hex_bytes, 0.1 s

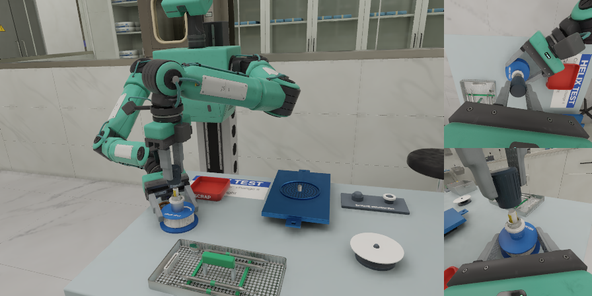R -126 388 670, 40 37 -84, -90 -1 -43, 77. L -125 283 667, -1 100 2, 45 -1 89, 32. Base. Camera 419, -2 33 94, 100 5 0

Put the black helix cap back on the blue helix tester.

8008008008008008006487F57F98067FA7F977BBFB800800800
